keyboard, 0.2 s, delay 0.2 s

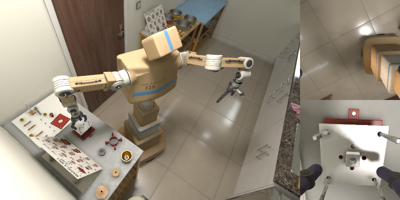R -412 1183 623, -1 100 0, 57 0 82, 74, tips 0 -46 146, 0 44 147. L 648 902 751, 0 100 0, -87 0 -50, 126, tips 0 75 146, 0 -74 147. Base. Camera 1305, 8 79 60, 99 -10 0

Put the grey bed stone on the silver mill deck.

R> d18 r6 s18 x3
